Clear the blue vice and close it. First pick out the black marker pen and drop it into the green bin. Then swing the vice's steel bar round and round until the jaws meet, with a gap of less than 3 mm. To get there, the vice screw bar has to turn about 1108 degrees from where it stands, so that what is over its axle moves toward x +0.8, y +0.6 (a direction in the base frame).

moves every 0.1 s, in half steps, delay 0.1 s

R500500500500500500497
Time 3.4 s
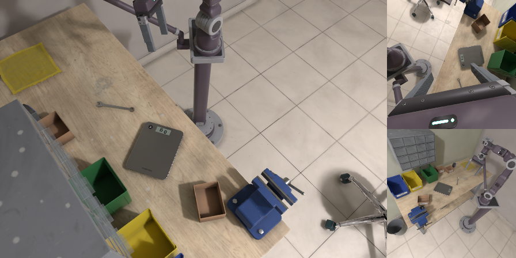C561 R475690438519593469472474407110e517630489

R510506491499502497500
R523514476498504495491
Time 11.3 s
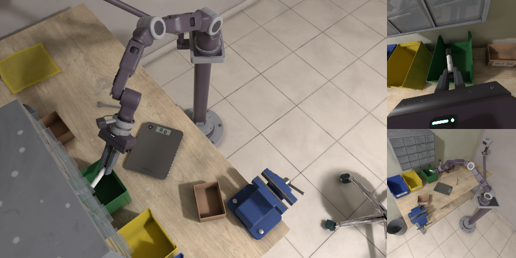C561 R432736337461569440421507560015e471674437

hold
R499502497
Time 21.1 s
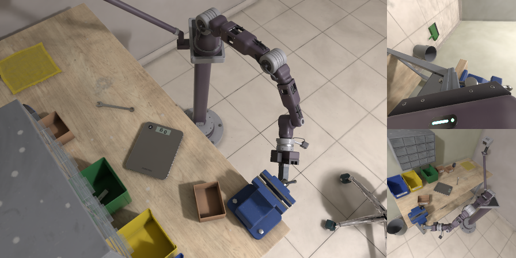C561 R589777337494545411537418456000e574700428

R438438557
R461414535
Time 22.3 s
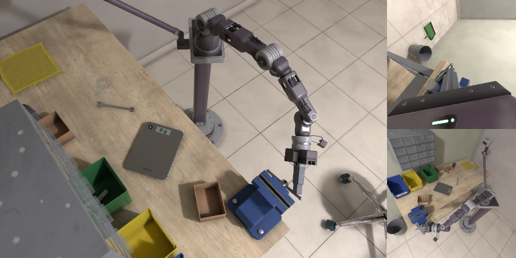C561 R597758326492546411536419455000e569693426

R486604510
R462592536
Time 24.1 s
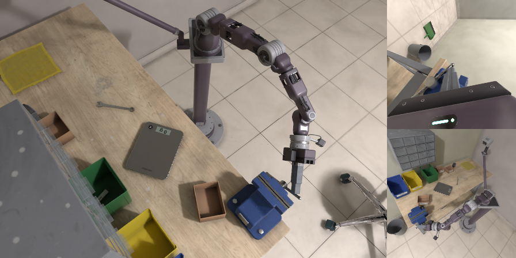C561 R595755326492546411536418455000e571690428

R508530488
R505522491
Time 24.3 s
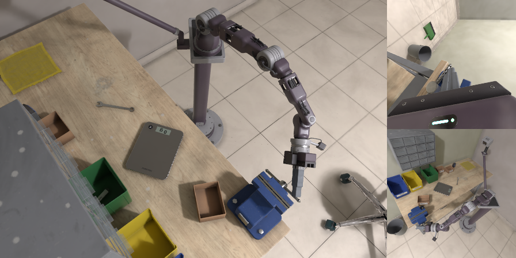C561 R596758324492545411536418455000e571695426

R504518495
hold
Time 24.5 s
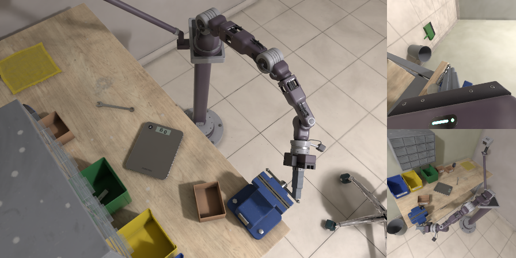C561 R597759324492545411536418455000e571697425

hold
hold
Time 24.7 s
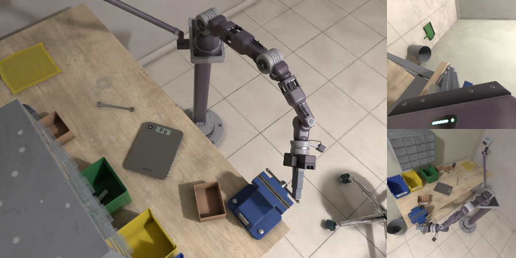C561 R597759324492545411536418456000e571698425

R513496519
R524480542501500498529
R530460561
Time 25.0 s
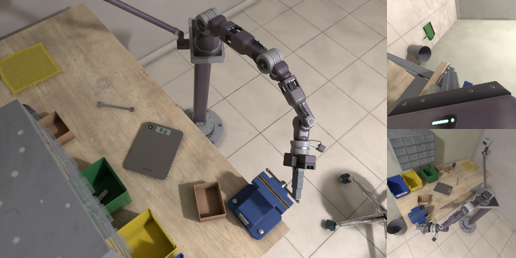C561 R597759324492545411536418456000e571697426

R527442562500500500540
R525434563502500501540
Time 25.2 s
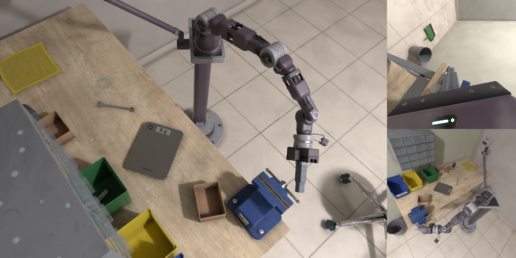C561 R600755330493545411536418456000e574691430

R524432561502500501540
R520440553502500501540
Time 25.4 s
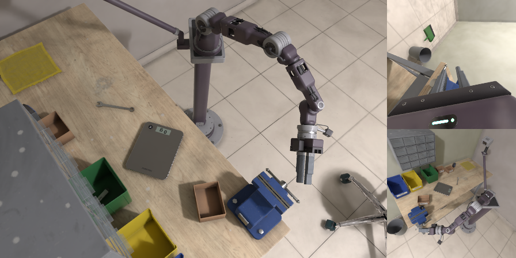C561 R603749336493545411536418456038e575684434

R517450544499500502540
R508470526499502502523
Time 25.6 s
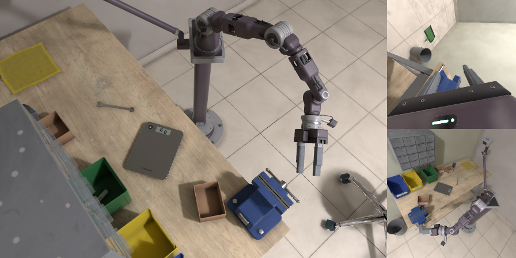C561 R605742341493545411536418455077e575678438

hold
hold
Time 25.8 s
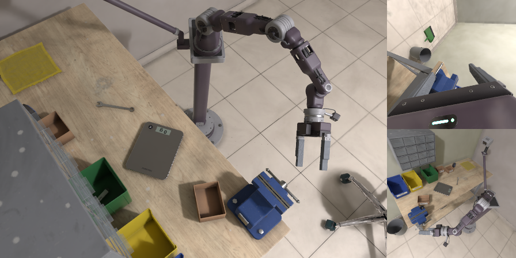C561 R606739345493545411536418456100e575675440

hold
hold
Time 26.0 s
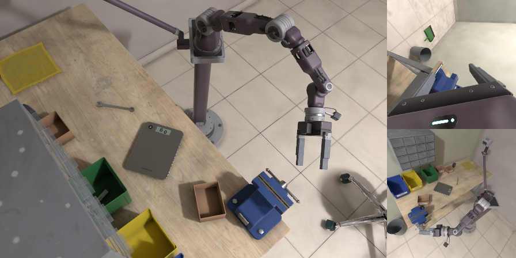C561 R606739345492545411536418455100e575675440

hold
hold
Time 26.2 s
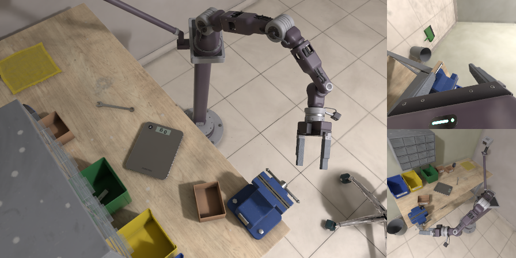C561 R606739345492545411536418455100e575675440

hold
hold
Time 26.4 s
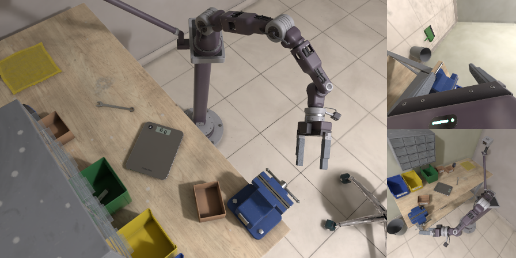C561 R606739345492545411536418455100e575675440

hold
hold
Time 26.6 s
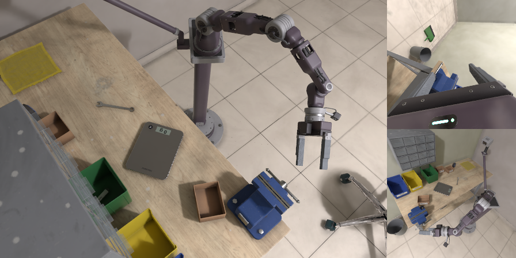C561 R606739345492545411536418455100e575675440

hold
hold
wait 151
done
